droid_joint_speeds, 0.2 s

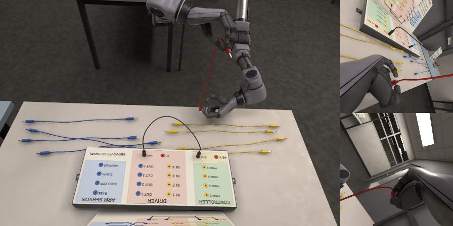R joints 77 -9 64 59 -85 -67, 710 25 428, 51 53 -68, -16 83 53, 5, tips 15 35 124, 21 56 126, 5 53 125, -11 49 121, -29 50 109. L joints 47 -2 57 61 -83 36, 651 18 81, -38 -91 -15, -84 27 48, 10, tips 15 -29 108, 22 -64 109, 5 -43 74, -11 -40 66, -27 -37 59. Torso joints 354. Base. Camera 1286 -153 839, -61 3 -79, -1 100 4

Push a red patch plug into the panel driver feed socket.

[-0.05, 0.00, 0.04, 0.00, 0.00, -0.02, 1.00, 0.000, 0.000, 0.000, 0.000, 0.000, 0.000, 0.000, 0.000, 0.000, 0.000, 0.000, 0.000, 0.000, 0.000, 0.000, 0.19, 0.15, -0.31, 0.14, -0.02, -0.15, 0.89, 0.000, 0.000, 0.000, 0.000, 0.000, 0.000, 0.000, 0.000, 0.000, 0.000, 0.000, 0.000, 0.000, 0.000, 0.000, 0.000, 0.000, 0.000, 0.00]
